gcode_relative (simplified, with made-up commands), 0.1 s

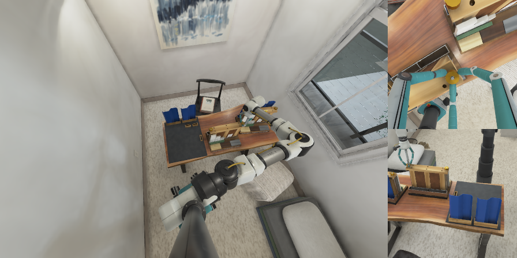R 295 -702 1008, 0 0 -100, -98 -20 0, 27, tips 0 -20 199, 19 9 199, -16 11 198. Base. Camera 27 -47 2014, 39 -22 -89, -50 -86 -1

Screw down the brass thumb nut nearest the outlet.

G91 G1 X0.0 Y0.0 Z0.0 A0.0 B0.0 C0.0 S33.2
M100 (thumb) 0.0 -2.4 0.0
M100 (index) 2.2 1.4 0.1
M100 (middle) -2.5 1.2 0.0
